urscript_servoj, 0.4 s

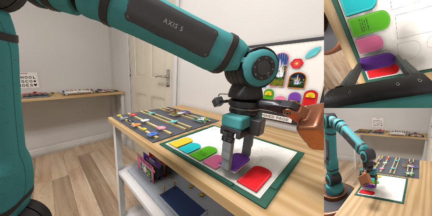R joints 68 1 111 0 67 57, 284 -540 36, 0 0 -100, 82 -57 0, 95. Base. Camera -111 -457 249, 93 29 -23, 30 -96 1
servoj([1.1802, 0.0216, 1.9419, 0.0021, 1.1773, 0.9962])
rq_move(35)
set_base([0.000, 0.000, 0.0000])

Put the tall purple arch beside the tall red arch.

servoj([1.1826, 0.0310, 1.9623, 0.0030, 1.1481, 0.9940])
rq_move(46)
set_base([0.000, 0.000, 0.0003])
